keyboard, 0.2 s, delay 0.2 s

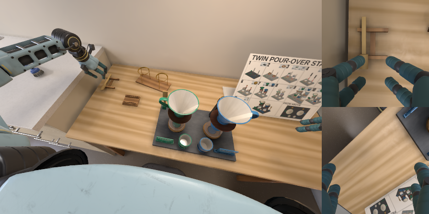R 481 319 86, 0 100 0, -63 0 77, 112, tips 19 -66 131, 19 66 132, -19 66 132, -19 -66 131. L -343 433 497, 4 96 27, 99 0 -16, 30, tips 18 23 131, 19 -23 132, -19 -23 131, -19 23 131. Base. Head 12 57. Camera 1340, 0 84 54, 100 0 0

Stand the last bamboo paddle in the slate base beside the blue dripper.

R> x1 L> a3 f9 w1
